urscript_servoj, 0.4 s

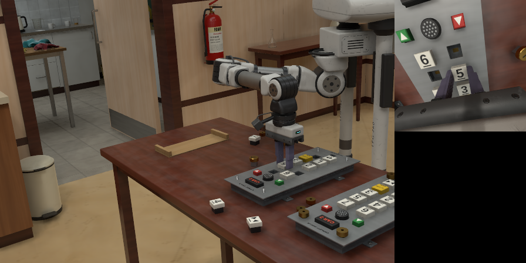R joints 6 100 -84 119 -79 90 -95, 479 341 49, 0 0 -100, 49 -87 1, 29. Torso joints 570. Base. Camera 781 1646 585, -4 -95 -30, -99 7 -8
servoj([0.0974, 1.7388, -1.4743, 2.0851, -1.3776, 1.5778, -1.6531])
rq_move(188)
set_torso([0.570])
set_base([0.000, 0.000, 0.0000])

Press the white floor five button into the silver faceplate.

servoj([0.0944, 1.7209, -1.5051, 2.0855, -1.4003, 1.5615, -1.6543])
rq_move(211)
set_torso([0.569])
set_base([0.000, 0.000, 0.0003])
